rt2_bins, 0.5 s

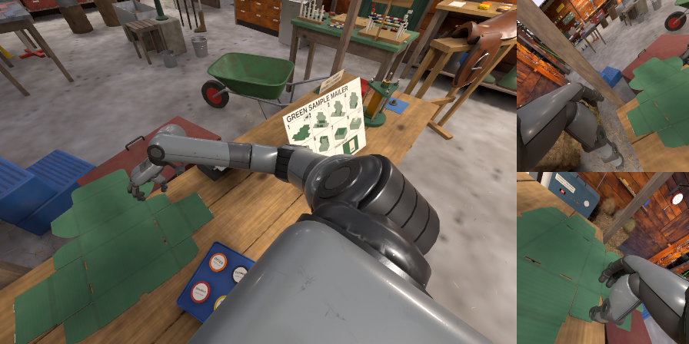R 615 -94 75, 9 8 -99, 35 93 10, 50, tips 17 13 124, 27 80 125, 6 80 124, -13 40 67. L 462 330 357, 0 0 -100, -100 0 0, 96, tips 17 13 122, 29 -106 123, 6 -107 125, -18 -107 121. Base. Head -48 51. Camera 101 -56 642, 42 -47 -78, -74 -67 0

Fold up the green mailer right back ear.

0 130 133 125 127 127 131 121 128 128 128 128 128 128 128 128 128 128 128 128 128 128 128 128 128 128 0 128 128 128 128 128 128 128 128 128 128 128 128 128 128 128 128 128
